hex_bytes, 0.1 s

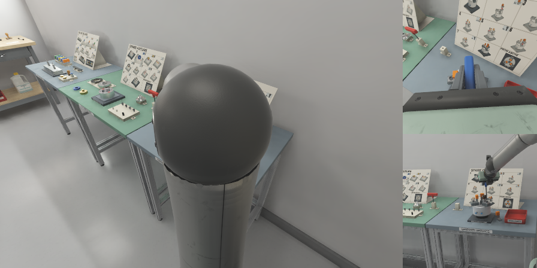R -21 375 639, 14 57 81, 99 0 -17, 17. Camera 607, 0 61 79, 100 0 0

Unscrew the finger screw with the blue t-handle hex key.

7E77FF812800800800FFF
